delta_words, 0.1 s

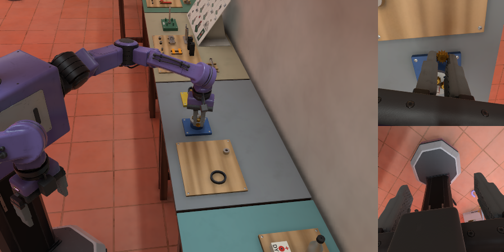R -294 711 508, 0 100 0, -53 0 -84, 94. L 97 866 1026, 1 100 -1, -99 1 11, 16. Camera 956, 5 65 75, 100 -7 0

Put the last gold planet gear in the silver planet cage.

R right 0 tipaway 0 L left 1 up 5 away 69 tipaway 1 ccw 9 close 7
